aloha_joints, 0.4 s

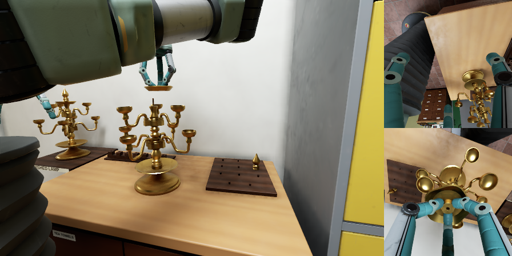R joints 114 54 -84 102 -128 146 114, 439 -309 1230, 0 0 -100, 50 87 0, 18, tips 0 -17 146, 14 8 145, -15 9 145. L joints 89 30 -64 106 -117 125 40, 430 73 1152, -14 -28 -95, 99 4 -16, 142, tips 0 82 147, 71 -41 147, -71 -41 147. Torso joints 430. Base. Camera -133 -395 1198, 98 -2 -18, -3 -100 -2
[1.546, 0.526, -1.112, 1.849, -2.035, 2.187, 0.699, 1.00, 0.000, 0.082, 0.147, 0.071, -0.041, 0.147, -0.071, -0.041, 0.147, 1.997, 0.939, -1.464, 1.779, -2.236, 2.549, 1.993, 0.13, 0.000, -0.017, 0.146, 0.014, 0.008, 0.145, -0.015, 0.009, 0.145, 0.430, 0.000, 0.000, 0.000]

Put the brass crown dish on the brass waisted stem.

[1.546, 0.526, -1.110, 1.852, -2.034, 2.187, 0.701, 1.00, 0.000, 0.082, 0.147, 0.071, -0.041, 0.147, -0.071, -0.041, 0.147, 1.936, 0.875, -1.420, 1.754, -2.241, 2.511, 2.075, 0.03, 0.000, -0.001, 0.138, -0.005, -0.003, 0.133, 0.005, -0.003, 0.132, 0.430, 0.000, 0.000, 0.000]
